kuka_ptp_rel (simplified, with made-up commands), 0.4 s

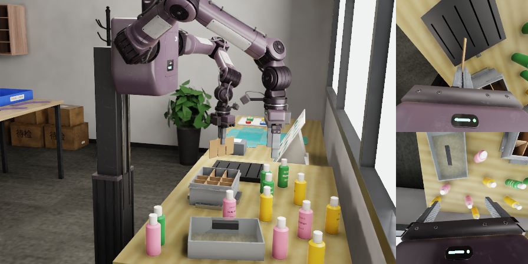R joints -55 145 33 90 -54 28 128, 542 -299 294, 0 0 -100, -19 98 0, 110. L joints 82 67 -114 131 -67 -23 25, 289 242 165, 0 0 -100, 82 -58 0, 2. Torso joints 929. Base. Camera 621 -1544 624, -23 95 -23, 97 24 2

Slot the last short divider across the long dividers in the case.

R: PTP_REL {A1 -0.03, A2 -0.04, A3 0.00, A4 0.07, A5 0.05, A6 -0.09, A7 0.03}
L: PTP_REL {A1 1.72, A2 -13.84, A3 0.44, A4 -2.53, A5 -1.71, A6 2.15, A7 -3.23}
L: GRIP(0.0)
